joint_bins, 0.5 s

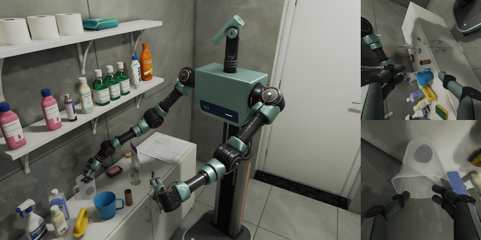R joints 27 26 38 14 -28 -74, 622 -579 138, 58 -33 -75, 50 87 0, 44, tips 0 -31 145, 12 30 147, -12 31 147. L joints 45 -9 44 -134 106 79, 547 -22 326, -37 -72 -59, 24 54 -81, 69, tips 0 44 145, 12 -42 147, -12 -42 147. Torso joints 880. Camera 1095 618 1135, -65 -59 -47, -67 74 0

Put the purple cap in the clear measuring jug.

98 130 201 116 96 160 93 128 128 128 128 128 128 128 129 128 128 128 128 128 128 128 141 128 128 128 128 128 128 128 128 128 128
